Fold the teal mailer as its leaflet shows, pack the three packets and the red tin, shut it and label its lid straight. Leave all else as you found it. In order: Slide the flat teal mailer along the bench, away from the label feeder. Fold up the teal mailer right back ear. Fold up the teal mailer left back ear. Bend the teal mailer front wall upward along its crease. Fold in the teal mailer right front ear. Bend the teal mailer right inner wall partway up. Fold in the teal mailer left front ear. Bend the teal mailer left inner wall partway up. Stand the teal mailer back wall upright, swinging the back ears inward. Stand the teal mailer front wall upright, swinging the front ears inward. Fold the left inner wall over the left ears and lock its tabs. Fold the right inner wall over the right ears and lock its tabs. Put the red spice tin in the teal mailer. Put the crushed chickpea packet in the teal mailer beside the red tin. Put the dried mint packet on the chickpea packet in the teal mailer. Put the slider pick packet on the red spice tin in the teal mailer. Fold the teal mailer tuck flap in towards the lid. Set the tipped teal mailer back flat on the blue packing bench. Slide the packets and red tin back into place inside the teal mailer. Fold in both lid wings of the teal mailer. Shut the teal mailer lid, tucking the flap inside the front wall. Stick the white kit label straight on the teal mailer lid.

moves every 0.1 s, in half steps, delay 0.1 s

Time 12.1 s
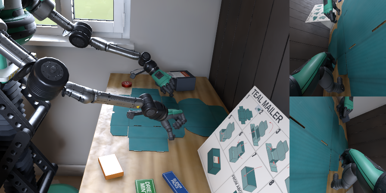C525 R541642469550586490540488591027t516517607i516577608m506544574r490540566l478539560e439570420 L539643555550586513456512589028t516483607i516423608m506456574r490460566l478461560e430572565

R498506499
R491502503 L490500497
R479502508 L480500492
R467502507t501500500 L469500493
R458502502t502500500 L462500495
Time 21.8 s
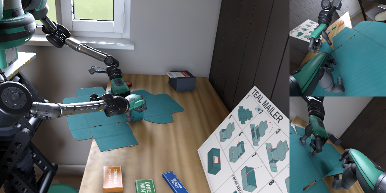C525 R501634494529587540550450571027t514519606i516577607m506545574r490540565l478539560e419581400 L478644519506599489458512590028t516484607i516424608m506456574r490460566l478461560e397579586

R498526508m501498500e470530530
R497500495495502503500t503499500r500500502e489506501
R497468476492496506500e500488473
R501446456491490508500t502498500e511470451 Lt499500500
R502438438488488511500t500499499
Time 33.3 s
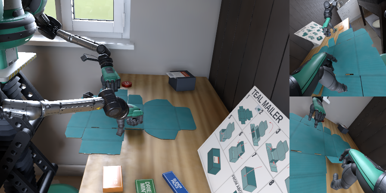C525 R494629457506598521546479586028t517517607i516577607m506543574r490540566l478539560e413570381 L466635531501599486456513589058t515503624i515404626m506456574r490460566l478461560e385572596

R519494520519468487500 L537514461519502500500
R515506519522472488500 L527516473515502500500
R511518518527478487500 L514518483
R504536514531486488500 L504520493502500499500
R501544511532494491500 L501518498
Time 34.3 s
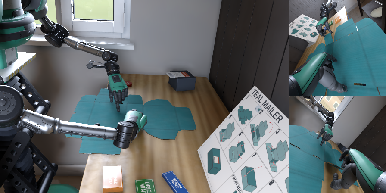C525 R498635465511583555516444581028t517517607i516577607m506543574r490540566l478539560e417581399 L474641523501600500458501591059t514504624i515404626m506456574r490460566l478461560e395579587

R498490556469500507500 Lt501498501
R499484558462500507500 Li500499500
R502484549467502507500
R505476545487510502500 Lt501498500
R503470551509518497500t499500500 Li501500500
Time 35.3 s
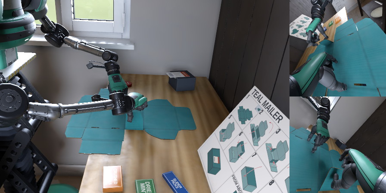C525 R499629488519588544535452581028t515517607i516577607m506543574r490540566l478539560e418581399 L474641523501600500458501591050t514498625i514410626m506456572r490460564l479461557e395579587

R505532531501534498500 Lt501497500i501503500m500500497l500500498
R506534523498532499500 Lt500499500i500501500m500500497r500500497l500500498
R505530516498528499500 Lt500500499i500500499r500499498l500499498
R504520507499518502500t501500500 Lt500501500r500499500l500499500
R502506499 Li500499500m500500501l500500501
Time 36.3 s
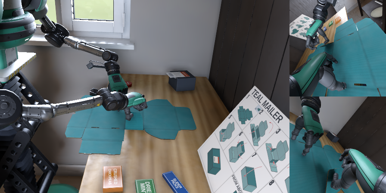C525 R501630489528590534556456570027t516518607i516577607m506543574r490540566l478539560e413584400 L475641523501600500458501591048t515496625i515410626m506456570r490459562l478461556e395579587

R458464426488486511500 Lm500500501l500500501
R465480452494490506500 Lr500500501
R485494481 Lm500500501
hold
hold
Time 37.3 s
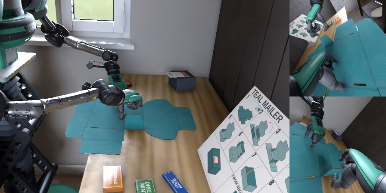C525 R493623476518594527551467579027t516518607i516577607m506543574r490540566l478539560e412576387 L474640524500600500458500591047t515496625i515411626m506456572r490459564l479460558e395578587

R472506525480490511500 L505458537498504499500t504457488i505540486m500500497
R472506525480490511500 L519474539496510499500t499522500i498478497m500500504r500501503l500501503
R470508522480488511500 L532490539494516500500t498533499i495469494
R472508523482488511500 L541502538490518499500t498525491i493477488m500500504
R472514523482490511500 L543504536490518497500t500504484i497498487
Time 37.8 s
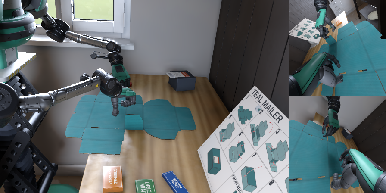C525 R486624481508599513546485587027t516518607i516577607m506543574r490540566l478539560e417577391 L477633532501600498462502593010t516471622i522435621m506457572r490460564l478461558e396574592

R477526526485492508500 L541506538490518497500t500499490i500501493
R481540528488494505500 L539506537492518498500t500497494i500500499
R490532518 L525504522494510498500t500490497i501508498m500500499r500499499l501499499
L510500507498504499500t500500499i500501500r500499500l501500499
R498500499500500500500 Lt501501499i500499500m500500501r500500501l501500500
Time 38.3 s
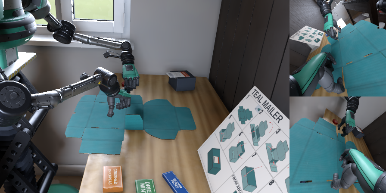C525 R480632487500600499540500592027t516518607i516577607m506543574r490540566l478539560e420579398 L487634542502599489478511597027t516482608i516425607m506456574r490460565l478461560e405575588

R498498499 Lm500500501
Lt500500499
R500500500
R500518508 L511504512498504499500
R497542516499500502500 L523508526494512498500
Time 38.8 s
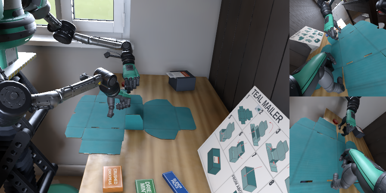C525 R480632487500600499540500592027t516518607i516577607m506543574r490540566l478539560e420579398 L488634542502599489478511597027t516483607i516424607m506456574r490460566l479461560e405575588

R499554518 L534514533492516498500
R500550513 L537522530492516498500
R500540508 L526534516494512498500
R499528502 L512546502
R498516499 L502538494
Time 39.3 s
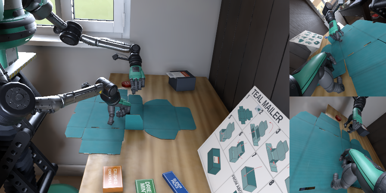C525 R480643490499600499540501592027t516518607i516577607m506543574r490540566l478539560e420582403 L495639548502598483490518598027t516482606i516424607m506456574r490460566l479461560e415574581

Ri500500501
Rt500499500
Rt500499500
L502500501
Rt500499500
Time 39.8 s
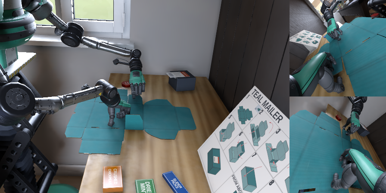C525 R480644491500600500540500592026t516518606i516576607m506543574r490540566l478539560e420582404 L495644547502598483490517598027t516482606i516424607m506456574r490460566l479461560e417575578

Ri500501502 L501500498
R497510497 L502504494504500501500
L502506488506500502500
R497512495 L503504478506500502500
L501496469500500500500
L501478463486496498500
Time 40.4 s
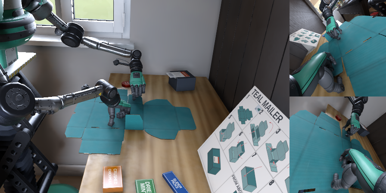C525 R480644491500600500540500592027t516518606i516576607m506543574r490540566l478539560e420582404 L495645545501599486490514599027t516482606i516424607m506456574r490460566l479461560e418575577

Ri499502502 L503462463476490497500
Rt500498501 L504452466476484497500
Ri499502503 L505448464478480495500
L505454456478476495500
L505464449476476495500
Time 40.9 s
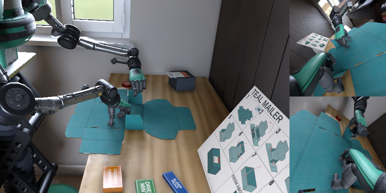C525 R480644491500600500540500592027t516517607i516576607m506543574r490540566l478539560e420582404 L496635535506595471481530593028t516483607i516424607m506456574r490460566l479461560e412578578

L504478445475476492500
Rt500499500i499503502 L504494445478474491500
L507508450483472493500t501500500e464526483
Ri499504502 L507518456490468497500
L507526464494466498500
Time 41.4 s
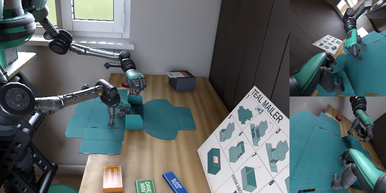C525 R480644491500600500540500592027t516517607i516576607m506543574r490540566l478539560e420582404 L498631521521588456463548580028t516483607i516424607m506456574r490460566l479461560e402585575

L507532471498466499500
L508536480502468501500
L507532485504474501500
L502520492502484501500t500500499
Rt500498499 L501498502502496501500t500500499
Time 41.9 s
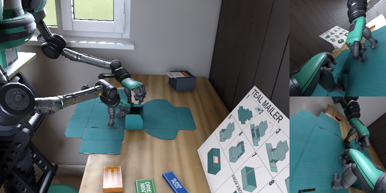C525 R480644491500600500540500592026t516518607i516576607m506543574r490540566l478539560e419582404 L500638515531587462444549567028t517483607i516424607m506456574r490460566l479461560e395589571

Ri499504502 L500468521503504503500
L500446540506508506500
L499440556512512510500
R499512498t500498500i499504503 L492448567514514510500t500501500
L471458575514514510500
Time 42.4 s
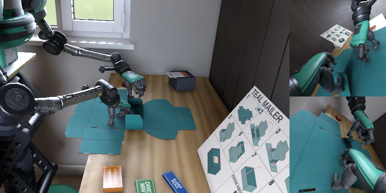C525 R480644491500600500540500592027t516517606i516576607m506543574r490540566l478539560e419582404 L499630522528590467443543570027t516482606i516424607m506456574r490460566l479461560e396585579

L457468571510514509500
Ri499505503 L468484543
L490496514501504502500
hold
hold
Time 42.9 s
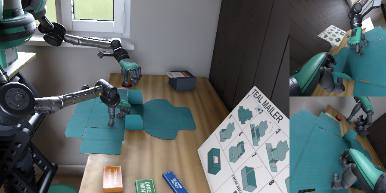C525 R480644491500600500540500592027t516517607i516576607m506543574r490540566l478539560e420582404 L492623535520594471447535577028t516483606i516424607m506456574r490460566l479461560e393578589

hold
Ri499506503
L501502502
L503502503
hold
Rt501499500
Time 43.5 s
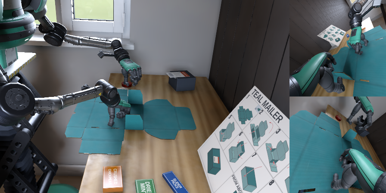C525 R480644491500600500540500592027t516517607i516576607m506543574r490540566l478539560e420582404 L493624535519594471447534578028t516483606i516424607m506456574r490460566l479461560e393578589

hold
Ri499507503
R497490497
R497458497
R500430494502500499500t500500499i500503501
R501420484509500497500t499501500i500496498
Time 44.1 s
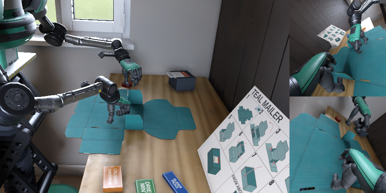C525 R480639490500600500540500592031t517516607i515582610m506543574r490540566l478539560e420581403 L493624535519594471447534577028t516483606i516424607m506456574r490460566l479461560e393578588

R500422473514500494500i501494498
R497424468517500493500
R499446475514500496500
R499476489507500498500i500499499
L500500500
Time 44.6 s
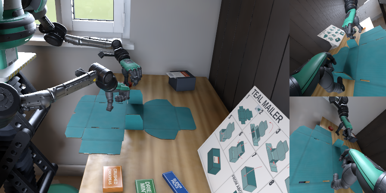C525 R480622485505599511540488591027t516517607i516577608m506543574r490540566l478539560e417577392 L493623535519594471447534578028t516483606i516424607m506456574r490460566l479461560e393578588

hold
hold
B494501500
B480503500
B465505499
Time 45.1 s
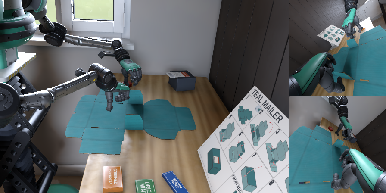C525 R479622485505599511540488591027t516518607i516576607m506543574r490540566l478539560e416577391 L492624535519594471447534578028t516483606i516424607m506456574r490460566l479461560e392578589

B456507499
B457507499
B467505499
B485502499
hold
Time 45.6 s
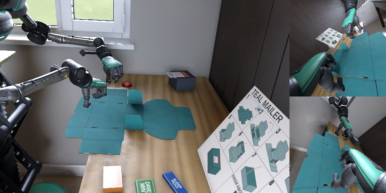C525 R456620488506599511540487591027t516518607i516576607m506543574r490540566l478539560e396577394 L470622538520594471448535578028t516483606i516424607m506456574r490460566l479461560e373578591

hold
hold
hold
hold
hold
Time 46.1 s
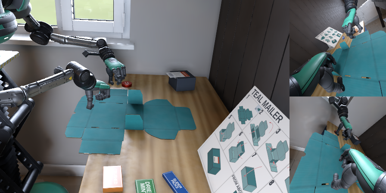C525 R460622487505599511540488591027t516518607i516576607m506543574r490540566l478539560e396577394 L473624537519594471447534578028t516483606i516424607m506456574r490460566l479461560e373578591

hold
hold
hold
hold
Re491512508
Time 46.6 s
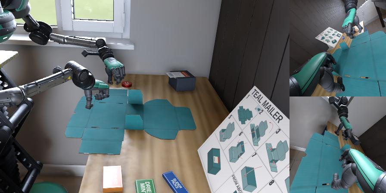C525 R460622487505599511540488591027t516518607i516576607m506543574r490540566l478539560e396577394 L473624537519594471447534578028t516483606i516424607m506456574r490460566l479461560e373578591

R498498501e476532524
Re463546539
Re458548550
Re456546555
Re458544562
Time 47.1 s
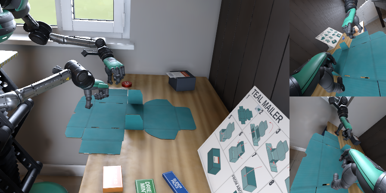C525 R459621487505599512540487591027t516518607i516576607m506543574r490540566l478539560e389585401 L473624537519594471447534578028t516483606i516424607m506456574r490460566l479461560e373578591

R500500500e459540567
Re468530555
hold
hold
hold
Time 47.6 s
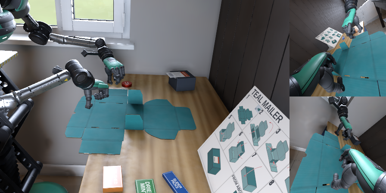C525 R459621487505599512540487591027t516518607i516576607m506543574r490540566l478539560e381593414 L473624537519594471447535578028t516483606i516424607m506456574r490460566l479461560e373578591

hold
R485502495508502494500 L504506489504504501500t500501500i500499500
R471504493517506491500 L505512478508508502500t499507507i499493507
R461506490522506490500 L506514473510512503500t499510513i499488515
R461504490522506488500 L506516473511512505500t499514516i499487516
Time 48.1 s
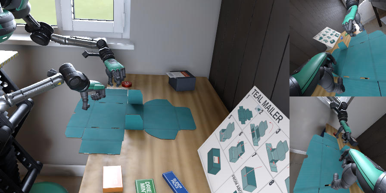C525 R457622487508598517541481589027t516518607i516576607m506543574r490540566l478539560e375594412 L473625535518595473449532580030t516484608i516422609m506456574r490460566l479461560e375578590

R462506493522506488500 L508516473511510505500t499517511i500484510
R464506493522506490500e429496487 L508516473510510503500t502517505i500485503
R464506493522506490500 L506516473510510503500t502514500i501488499
R462506493522506488500 L506516473509512505500t499508499i500494499
R462508493522506488500 L506516473509512505500t498504499
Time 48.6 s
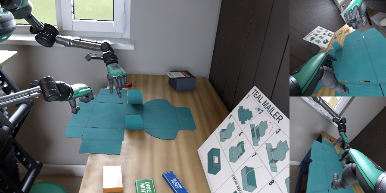C525 R448623485520592535543460581027t516518607i516576607m506543574r490540566l478539560e357593407 L475629528512597480457523587067t517508624i515397624m506456574r490460566l479461560e383579586

R463506491522506488500 L506516473510510503500
R463506491522506490500 L508516473511510504500
R464508493522506490500 L508516473511510504500
R466512496522506490500 L508514473509510505500
R467518498521506487500 L506516473509510505500
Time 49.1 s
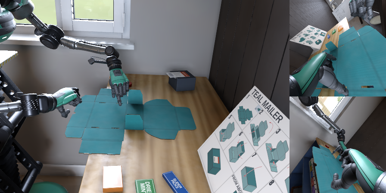C525 R438625484532579552542439567027t516518607i516576607m506543574r490540566l478539560e343589402 L477634521506599489466512593072t515512623i515395624m506456574r490460566l479461560e391579580

R470530508521506487500 L506516473510512503500
R476542518521506487500 L506518473510512503500
R481552528519504487500 L508516473510510503500
R488558534517504486500e502518563 L508516475509510505500
R498560535516504488500e525520541 L506518481508508502500
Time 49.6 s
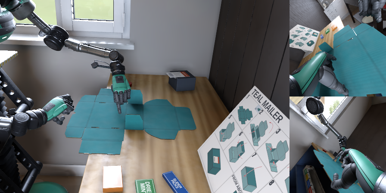C525 R431634488543564564537423552027t516518607i516576607m506543574r490540566l478539560e332590417 L478639514501600497475503597072t515512623i515395624m506456574r490460566l479461560e399579573

R510556535514502490500e542522527 L504518487506504502500
R533538529508502494500e555522517 L500516494502502501500
R549518523503500497500e557520511 L500514500
R538506512e538512505
R517502505e514504502
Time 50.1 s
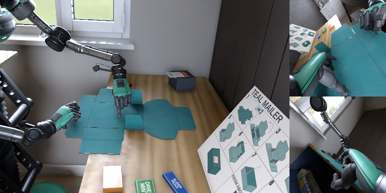C525 R438644496548555568533417545027t516518607i516576607m506543574r490540566l478539560e342595424 L479642512500600500478500598073t515514623i515395624m506456574r490460566l479461560e402579569

Re501500498 Lt500498501
Li501499500
R502496501499498502500
R501476509496490511500 Lt500497501
R502454515492484520500
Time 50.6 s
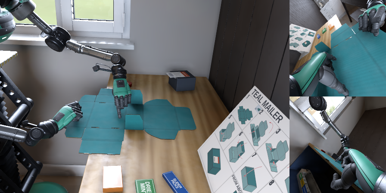C525 R439643496546556568534417545027t516517607i516576607m506543574r490540566l478539560e344596424 L479642512500600500478500598073t515513623i515395624m506456574r490460566l479461560e402579568

R509438517491484522500t500500499
R522432517492486520500
R543436517488492517500e588482416
R558446516485496516500e618472415 Lt501495502
R568464510481500515500
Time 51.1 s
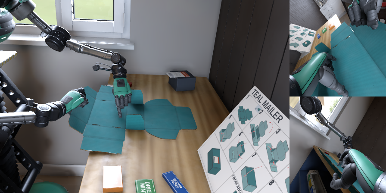C525 R443629500528569567542429556027t517518606i516576607m506543574r490540566l478539560e355593406 L479641512501600501478499598074t513514622i514395624m506456574r490460566l479461560e402579568

R573480508481502515500t498500500 Lt503494502
R570494503481502515500t498499500e635442462 Li502499500
R567504500481502515500e591466496 L496514501
R561514500481502513500 Lt503495502
R549520503484502512500t497502499
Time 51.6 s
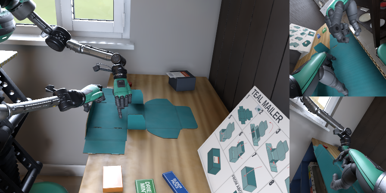C525 R458627501519582554551445566029t517516607i516576607m506543574r490540566l478539560e386582394 L480642512501600500478500598072t514512623i514393623m506456574r490460566l479461560e402579568

R531516501489500507500 Li503502501
Lt504496501
hold
Li502503501
Lt505496501
